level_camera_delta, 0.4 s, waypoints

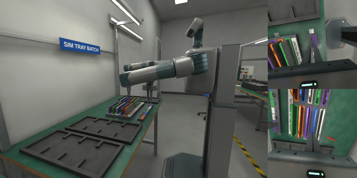R -58 274 1186, 0 100 0, -93 0 36, 2. L 141 338 1089, 0 100 0, 93 0 -36, 14. Base. Camera 1193, 0 19 98, 100 2 0

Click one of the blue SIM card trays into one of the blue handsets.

R499510498500500500498 L499511500500500501500 B500499500
